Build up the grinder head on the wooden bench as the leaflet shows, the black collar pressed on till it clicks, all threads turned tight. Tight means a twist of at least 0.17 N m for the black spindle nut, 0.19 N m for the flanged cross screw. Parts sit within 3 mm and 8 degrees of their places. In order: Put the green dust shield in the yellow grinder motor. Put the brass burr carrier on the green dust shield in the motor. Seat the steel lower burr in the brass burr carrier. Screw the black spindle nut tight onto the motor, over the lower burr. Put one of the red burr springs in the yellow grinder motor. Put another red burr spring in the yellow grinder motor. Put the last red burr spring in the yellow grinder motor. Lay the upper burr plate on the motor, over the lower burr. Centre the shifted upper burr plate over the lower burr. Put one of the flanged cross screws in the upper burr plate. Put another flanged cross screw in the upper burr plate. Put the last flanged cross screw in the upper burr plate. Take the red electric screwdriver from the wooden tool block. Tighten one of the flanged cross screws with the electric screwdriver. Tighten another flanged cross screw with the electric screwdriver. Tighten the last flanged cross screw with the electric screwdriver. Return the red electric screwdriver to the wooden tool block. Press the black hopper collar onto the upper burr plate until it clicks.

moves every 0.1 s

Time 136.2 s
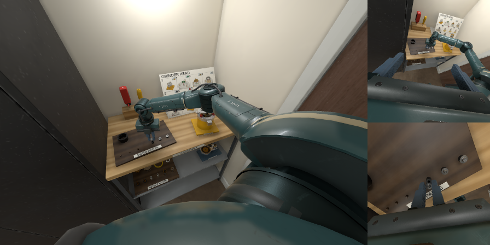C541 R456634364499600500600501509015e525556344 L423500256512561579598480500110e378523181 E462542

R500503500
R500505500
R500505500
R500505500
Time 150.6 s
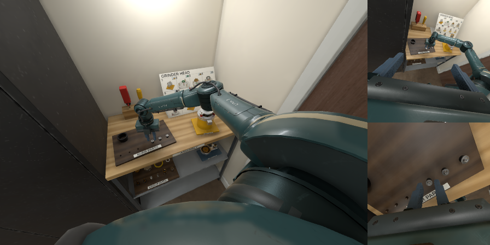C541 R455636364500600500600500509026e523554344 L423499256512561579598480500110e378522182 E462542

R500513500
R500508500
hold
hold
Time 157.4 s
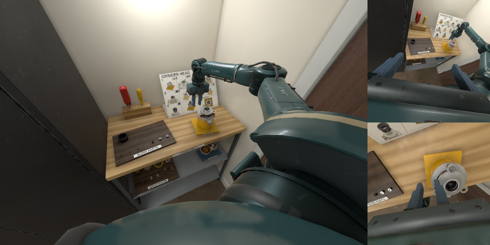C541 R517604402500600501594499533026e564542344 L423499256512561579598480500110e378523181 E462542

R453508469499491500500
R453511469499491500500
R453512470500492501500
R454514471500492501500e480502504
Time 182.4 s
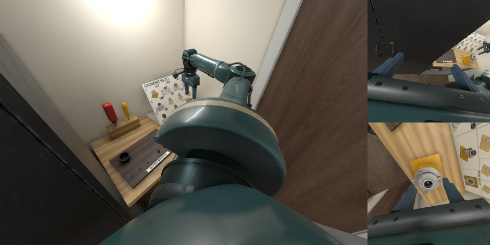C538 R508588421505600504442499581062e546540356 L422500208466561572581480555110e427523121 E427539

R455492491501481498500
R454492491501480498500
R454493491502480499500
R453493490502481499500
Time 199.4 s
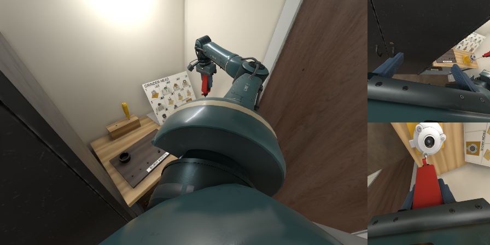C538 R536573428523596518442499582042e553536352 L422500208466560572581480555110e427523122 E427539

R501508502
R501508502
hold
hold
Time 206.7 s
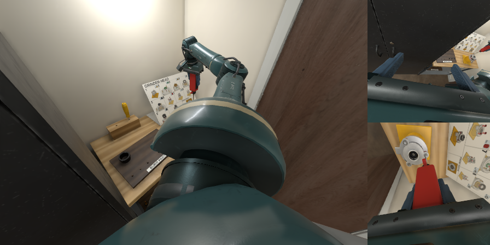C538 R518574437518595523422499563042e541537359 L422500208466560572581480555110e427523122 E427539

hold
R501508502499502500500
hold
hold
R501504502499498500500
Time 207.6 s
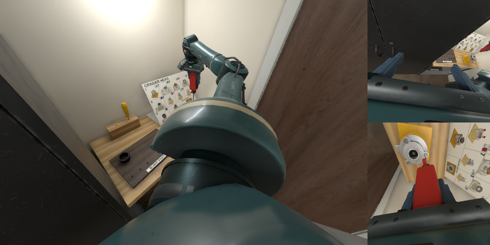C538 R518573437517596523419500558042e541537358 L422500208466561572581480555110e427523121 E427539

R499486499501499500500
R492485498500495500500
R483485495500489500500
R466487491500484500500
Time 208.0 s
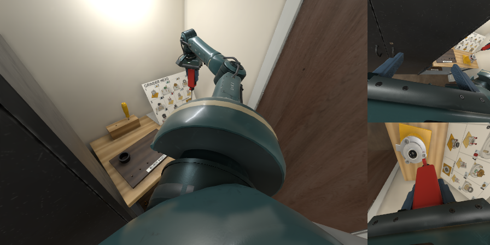C538 R513567435514596525413500549042e539537359 L422500208466561572581480555110e427523121 E427539

R453488487500482500500
R445491485500482500500
R443494485500482500500
R443496484500483500500
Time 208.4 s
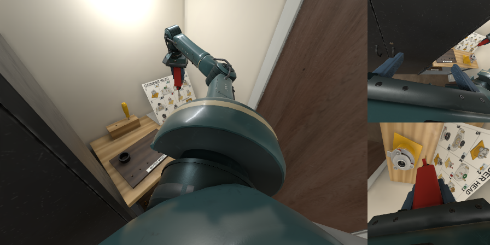C538 R490564430508596528403500525042e533539361 L422500208466561572581480555110e427523121 E427539

R443497484500484500500
R442499484500484500500
R442500484500484500500
R443501484500484500500
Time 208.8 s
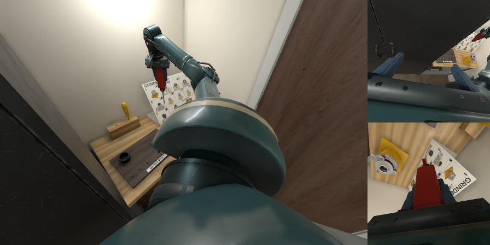C538 R466564423501596529400501503042e519543363 L422500208466561572581480555110e427523121 E427539

R443501484500485501500
R443503484500485501500e465501500
R443504483500484500500
R444505483500484500500
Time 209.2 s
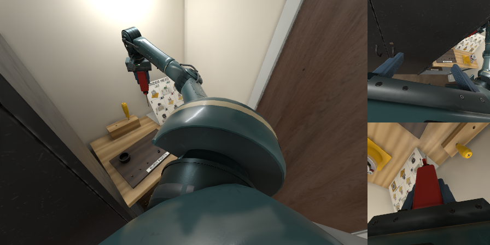C538 R443566416495596528402500480042e504544363 L422500208466561572581480555110e427523121 E427539

R444506483500484500500
R444507484501485500500
R444509484500484500500
R444512484500484501500
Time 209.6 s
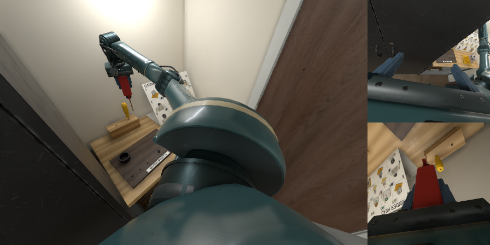C538 R419570410489596526409500459042e487544360 L422500208466561572581480555110e427523121 E427539

R445514484500484501500
R447518484501483500500
R451522485501483500500
R460526488500484500500
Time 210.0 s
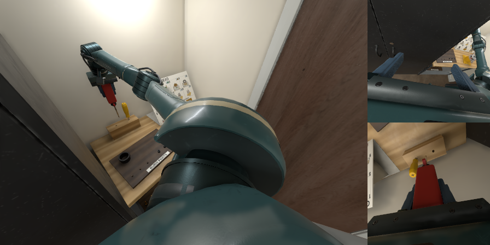C538 R398579404483596523421501438042e470543351 L422500208466561572581480555110e427523121 E427539

R471527491500487501500
R483523495500490501500
R493518498500494500500
R498509500500497500500
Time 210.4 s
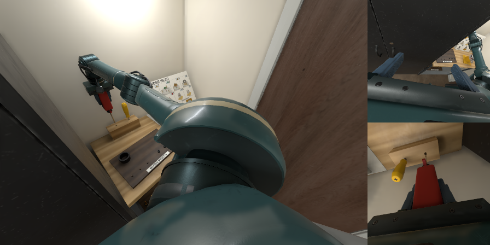C538 R391588402480596521430501429042e462543346 L422500208466561572581480555110e427523121 E427539

hold
hold
hold
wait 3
R501498499
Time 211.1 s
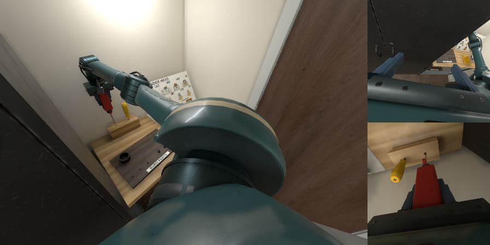C538 R391588402480596521430500429042e462544345 L422500208466561572581480555110e427523121 E427539

hold
R501499500
hold
hold
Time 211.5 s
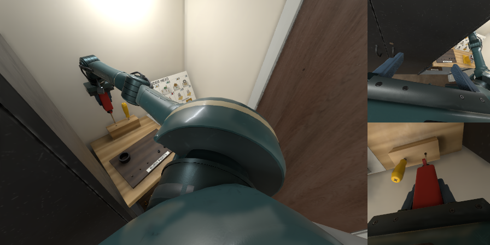C538 R392588402480596521430500429042e463544346 L422500208466561572581480555110e427523121 E427539

R500502499
R500506500
R500510500
R500512500
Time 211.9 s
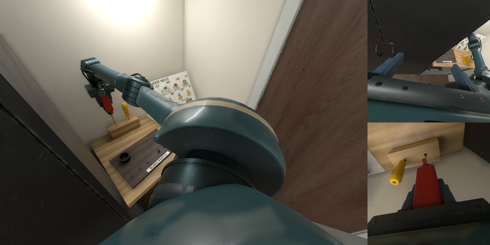C538 R392591402480596521430500429042e463545346 L422500208466561572581480555110e427523121 E427539

R500517500
R500522500
R500527500
R500528500
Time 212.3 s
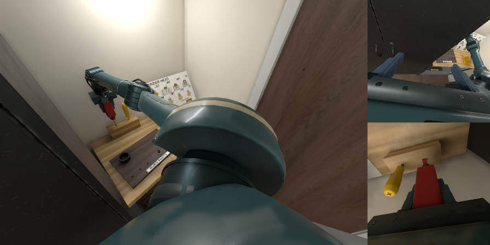C538 R392601402480596520430500429042e463550346 L422500208466561572581480555110e427523121 E427539

R500523500
R500515500
R500507500
hold
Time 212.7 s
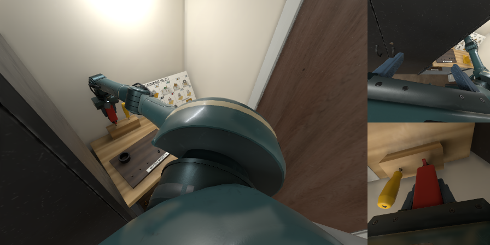C538 R392607402480596521430501429042e462553345 L422500208466561572581480555110e427523121 E427539

hold
hold
R500501500500500500516
hold
hold
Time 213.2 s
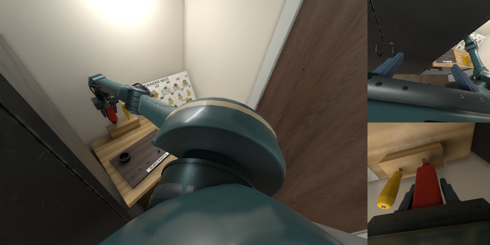C538 R392607402480596521430501429056e462553345 L422500208466561572581480555110e427523121 E427539

R500500500
R500494500
R500483500
R500469500
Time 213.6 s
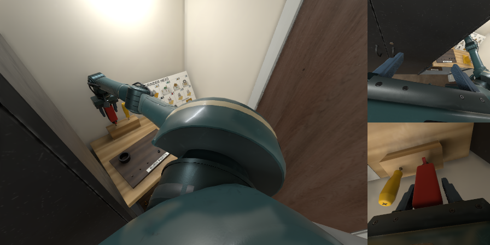C538 R392604402480596521430501429058e463552345 L422500208466561572581480555110e427523121 E427539

R500457500
R501451500499501500500
R502452500499503499500
R508462501498508497513
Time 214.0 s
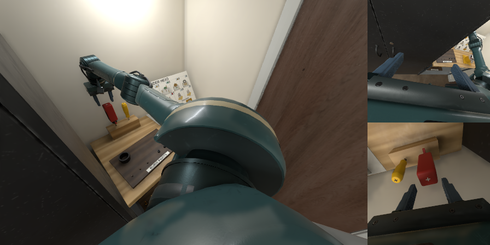C538 R392586402480596520429500430058e461542345 L422500208466561572581480555110e427523121 E427539

R517476502496513496500
R525487502494516495500
R531492503493518495500
R533493502493518496500
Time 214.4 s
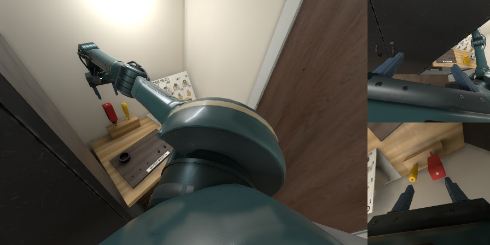C538 R401578403490598516416500447071e462536345 L422500208466561572581480555110e427523121 E427539

R534495500493518497500
R533497498493518497500e523513518
R532498497493518497500
R530499495492518497500
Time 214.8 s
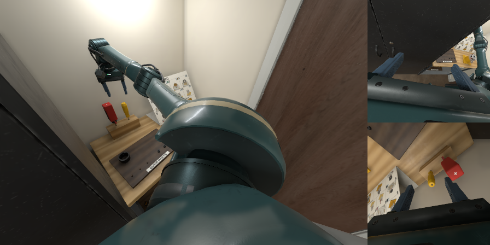C538 R414576402497600508405500470071e473541353 L422500208466561572581480555110e427523121 E427539

R529499494492517498500
R527500492492517499500
R525501491492518499500
R522502490492518499500
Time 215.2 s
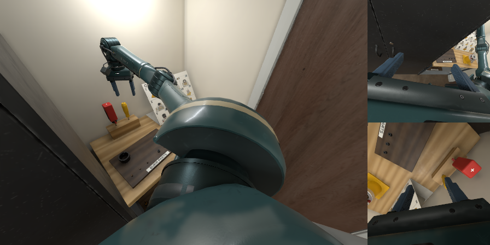C538 R426576399500600497400500495071e482545358 L422500208466560572581480555110e427523121 E427539

R520502488492518500500e525506509
R518503486492517501500e530504509
R517504485492518501500e531500509
R514506484492518502500e531500508
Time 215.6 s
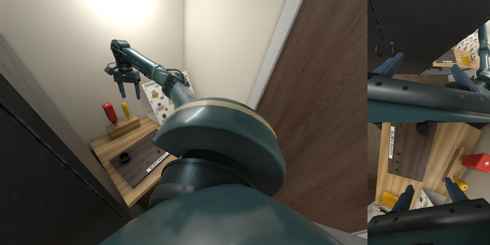C538 R433577394497599487402500521071e494547362 L421500208466560572581480555110e427523121 E427539

R511506483492518502500e530503505
R509508482492518503500
R507508481492518503500
R505509479492518504500
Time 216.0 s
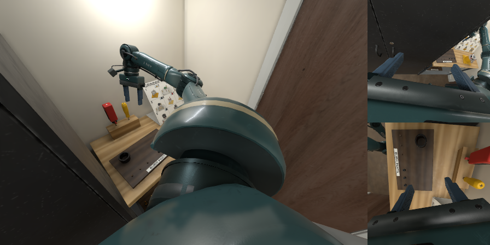C538 R438580386488597478411500545071e507549363 L422500208466561572581480555110e427523121 E427539

R502510478493517504500
R500512477493517505500
R498513477494518505500
R496514476494518505500
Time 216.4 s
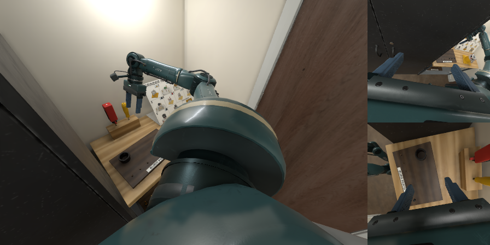C538 R438585377475593473425499566071e519548363 L422500208466561572581480555110e427523121 E427539

R494516475494518506500
R491518474494518506500
R490520474495518506500
R487522474496518507500
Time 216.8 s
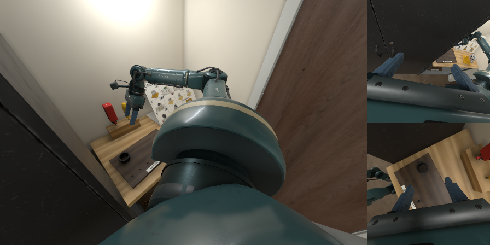C538 R434592366461589474445500583071e528544362 L422500208466561572581480555110e427523121 E427539

R486525474497518507500
R484529474497517507500
R483533474497517508500
R482537476497518508500
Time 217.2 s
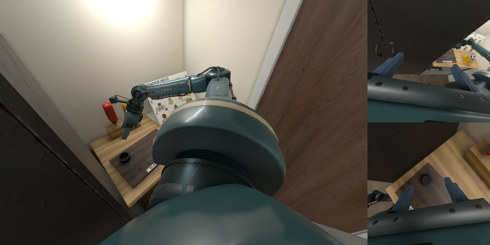C538 R428604355447583482467499594071e531543362 L422500208466561572581480555110e427523121 E427539

R483542478498517508500
R485542482498515507500
R490540488499512505500
R494532494499509504500
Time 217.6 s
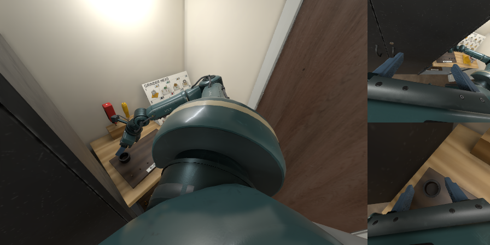C538 R422621348437577492488500599071e526551362 L422500208466561572581480555110e427523121 E427539

R497523498500506503500
R499513500
R500506501
hold
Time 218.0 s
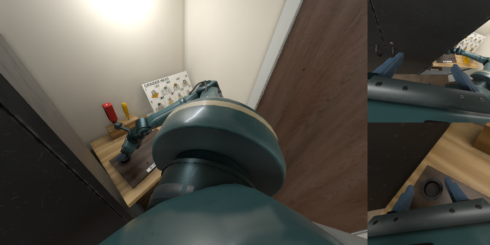C538 R422628347434575495493500600071e525555362 L422500208466561572581480555110e427523121 E427539

hold
hold
R499506501
R499512501
R499516500
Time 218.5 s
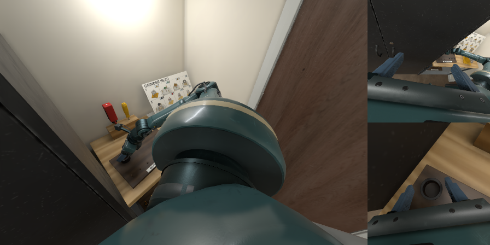C538 R421630347434575495493500600071e524556362 L422500208466561572581480555110e427523121 E427539

R500516500
R500515500
R500511500
R500506500
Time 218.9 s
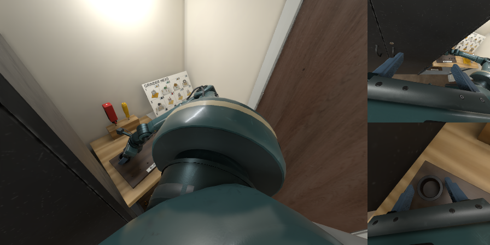C538 R421636347434575495493500600071e522559361 L422500208466561572581480555110e427523121 E427539

hold
hold
R500500500500501500460
R500500500500500500460
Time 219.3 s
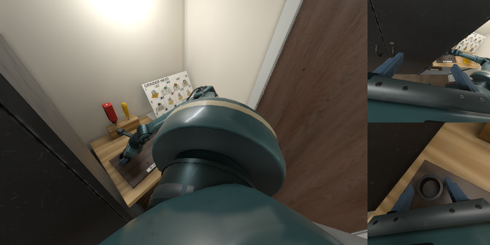C538 R421637347434575496493500600068e522560361 L422500208466561572581480555110e427523121 E427539

R500500500500500500460
R500499501500500500460
R500500500500500500490
R500500500500500500490
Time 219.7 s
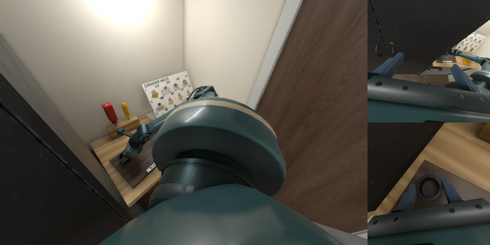C538 R421637347434575495493500600057e522560361 L422500208466561572581480555110e427523121 E427539

R500500500500500500490
hold
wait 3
R500491500
R502482501500502500500
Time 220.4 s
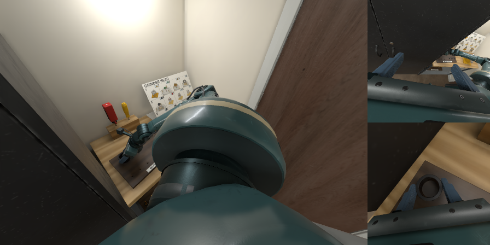C538 R421634347434575496493500600057e523559361 L422500208466561572581480555110e427523121 E427539

R508471507500508500500
R516466515500513500500
R527466524500517500500
R534470530500518500500
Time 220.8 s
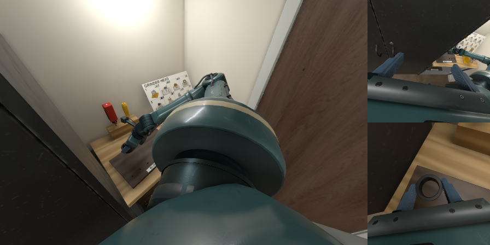C538 R430621354435575508513500599057e530548362 L422500208466561572581480555110e427523121 E427539

R539474533500518500500
R541478534500518500500
R543481535500518500500
R544483536500518500500
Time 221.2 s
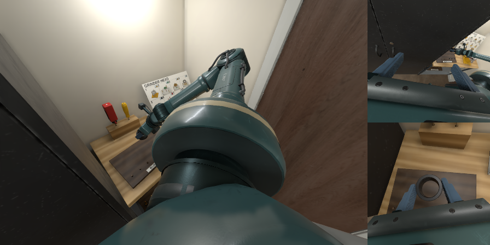C538 R447612369439575525537500593057e540528357 L422500208466561572581480555110e427523121 E427539

R544484536500517500500
R544486536500517500500
R545487536500517500500
R545488536500517500500
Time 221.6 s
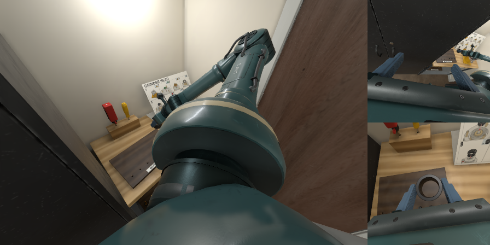C538 R465606383447575538559500581057e549517350 L422500208466561572581480555110e427523121 E427539

R546489536500517500500
R546490536500517500500
R546491536500517500500
R546492536500517499500
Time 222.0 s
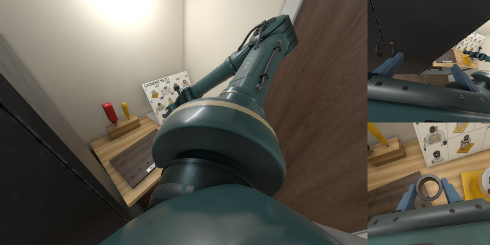C538 R484602398457575550577500564057e555511343 L422500208466560572581480555110e427523121 E427539

R547493536500517499500
R547494536500518500500e499489494
R547495536500518500500
R547495536500519499500
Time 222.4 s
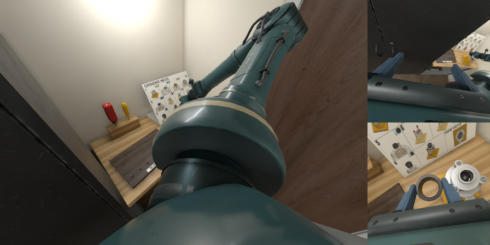C538 R504600413472576559590500543057e555506340 L422500208466560572581480555110e427523121 E427539

R545497534500519499500
R541500531501519500500
R533502524501517500500
R524504517500514500500e495504506
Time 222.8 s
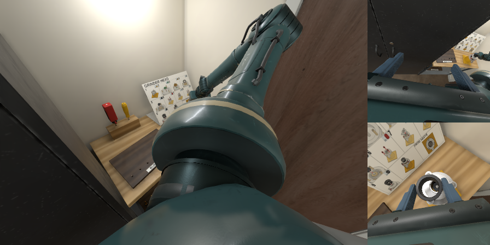C538 R520600425488575565598500519057e553506341 L422500208466560572581480555110e427523121 E427539

R515504510500510500500e494502506
R507504505500507500500e498504504
hold
hold
